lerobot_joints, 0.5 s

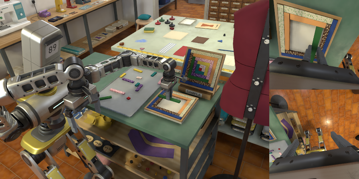R joints 150 18 -119 79 -35 98 -130, 394 -86 369, 0 0 -100, 0 -100 0, 110. L joints 88 78 -81 83 89 -96 5, 419 501 98, 0 0 -100, 0 -100 0, 18. Torso joints 323. Base. Camera 942 -504 927, -50 66 -56, 82 56 -8
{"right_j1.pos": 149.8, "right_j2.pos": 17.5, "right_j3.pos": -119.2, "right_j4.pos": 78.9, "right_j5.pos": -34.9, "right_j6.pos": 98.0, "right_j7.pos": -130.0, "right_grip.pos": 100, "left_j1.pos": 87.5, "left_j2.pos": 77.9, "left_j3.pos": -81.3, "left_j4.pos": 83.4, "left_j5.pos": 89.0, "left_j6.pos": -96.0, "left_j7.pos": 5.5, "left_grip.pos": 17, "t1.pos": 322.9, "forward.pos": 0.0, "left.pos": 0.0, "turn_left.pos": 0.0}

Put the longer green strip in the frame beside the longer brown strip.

{"right_j1.pos": 149.8, "right_j2.pos": 17.5, "right_j3.pos": -119.2, "right_j4.pos": 79.0, "right_j5.pos": -34.9, "right_j6.pos": 98.0, "right_j7.pos": -130.0, "right_grip.pos": 100, "left_j1.pos": 79.5, "left_j2.pos": 81.3, "left_j3.pos": -82.7, "left_j4.pos": 86.2, "left_j5.pos": 95.1, "left_j6.pos": -82.3, "left_j7.pos": 4.0, "left_grip.pos": 0, "t1.pos": 323.0, "forward.pos": -0.1, "left.pos": 0.0, "turn_left.pos": 0.0}
